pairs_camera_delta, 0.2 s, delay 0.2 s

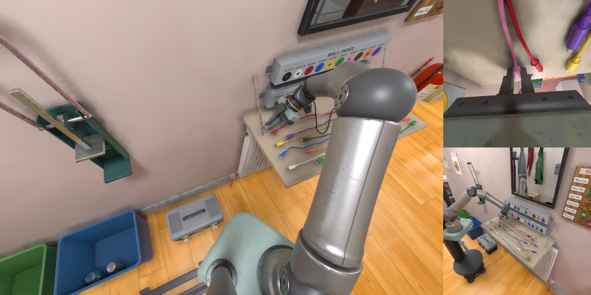R 210 -97 740, -56 55 63, 25 83 -50, 12. Camera 1476, 0 -52 -85

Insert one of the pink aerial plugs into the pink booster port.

position x=-1 y=-10 z=-40 rotation rx=+0.0 ry=+1.6 rz=+3.5 grip=-12
